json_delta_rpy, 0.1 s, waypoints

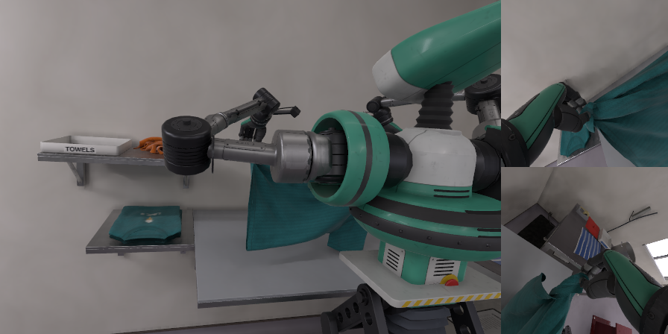R 446 -298 1239, -20 6 -98, -11 -99 -4, 0, tips 16 47 121, 22 60 125, 4 58 124, -13 54 122, -27 56 110. L 451 275 1237, 28 0 -96, -96 1 -28, 1, tips 16 -44 122, 18 -61 126, 3 -59 125, -12 -54 122, -28 -55 109. Base. Camera -477 514 1354, 95 -24 -19, -22 -97 9

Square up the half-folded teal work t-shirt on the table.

{"right": {"position": {"x": 31.5, "y": 3.0, "z": -20.0}, "rotation": {"roll": 0.6, "pitch": 1.1, "yaw": -1.1}, "thumb": {"thumb_x": 3.2, "thumb_y": 20.4, "thumb_z": -11.3}, "index": {"index_x": -1.9, "index_y": -15.8, "index_z": -6.6}, "middle": {"middle_x": 0.5, "middle_y": -7.6, "middle_z": -3.4}, "ring": {"ring_x": 0.0, "ring_y": -0.1, "ring_z": 0.0}}, "left": {"position": {"x": 31.5, "y": 3.0, "z": -30.0}, "rotation": {"roll": 0.1, "pitch": -0.2, "yaw": 0.1}, "grip": 0.00, "thumb": {"thumb_x": 3.4, "thumb_y": -24.8, "thumb_z": -13.2}, "index": {"index_x": 1.2, "index_y": 20.8, "index_z": -8.0}, "middle": {"middle_x": 1.1, "middle_y": 7.3, "middle_z": -3.6}, "ring": {"ring_x": 0.0, "ring_y": 0.3, "ring_z": -0.1}, "little": {"little_x": 0.0, "little_y": -0.9, "little_z": 0.0}}, "base": {"forward": 0.0, "left": -0.3, "turn_left": 0.0}}
